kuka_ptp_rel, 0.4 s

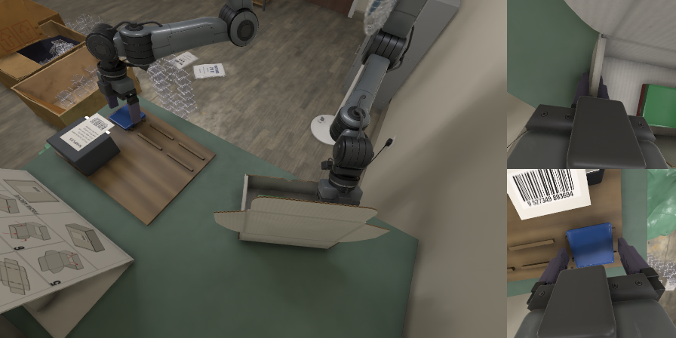R joints 0 -12 55 106 23 -86 -50, 267 -533 884, 16 -9 -98, -48 -88 0, 94. L joints 5 -3 -22 81 23 -55 1, 548 110 864, 53 1 -85, 2 -100 0, 13. Torso joints 580. Base. Camera 770 -116 1457, -52 2 -85, -10 99 8

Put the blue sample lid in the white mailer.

R: PTP_REL {A1 0.51, A2 0.07, A3 0.54, A4 -2.28, A5 -0.44, A6 1.42, A7 -0.14}
L: GRIP(4.1)
